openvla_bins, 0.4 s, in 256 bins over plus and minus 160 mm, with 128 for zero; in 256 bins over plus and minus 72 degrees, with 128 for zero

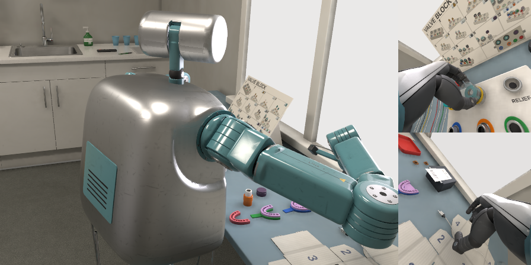R 415 181 1106, -4 93 36, 81 -18 56, 35, tips 15 12 111, 15 82 112, 6 44 74. L 0 -62 1845, -3 93 35, -75 21 -62, 38, tips 16 -19 124, 24 -72 125, 6 -72 125. Base. Camera 716, 3 -93 -36

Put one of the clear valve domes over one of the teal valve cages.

128 128 128 128 128 128 92 128 128 128 128 128 128 128 128 128 127 136 131 128 128 128 63 128 128 128 128 128 128 128 128 128 128 128 128
